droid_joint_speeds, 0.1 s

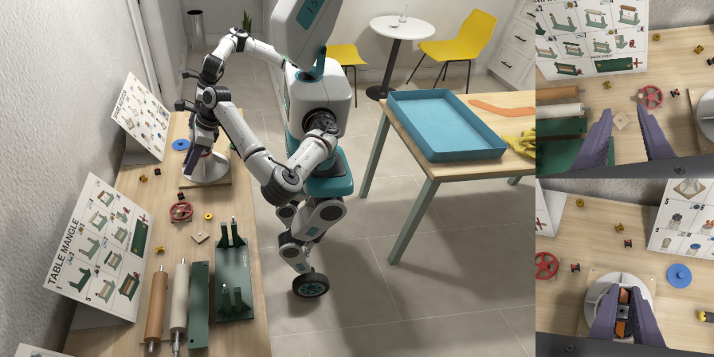R joints 107 22 -90 100 -98 87 74, 519 -42 1048, 42 3 -91, 8 -100 0, 19. L joints 105 62 -74 115 -94 100 58, 480 300 1110, 44 6 -90, 13 -99 0, 38. Torso joints 349. Base. Camera 269 1071 1791, -4 -72 -69, -100 5 1

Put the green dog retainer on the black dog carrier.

[0.12, -0.02, 0.10, -0.12, 0.14, 0.12, -0.10, 0.80, 0.00, 0.00, 0.00, 0.00, 0.00, 0.00, 0.00, 0.71, 0.000, 0.000, 0.000, 0.00]
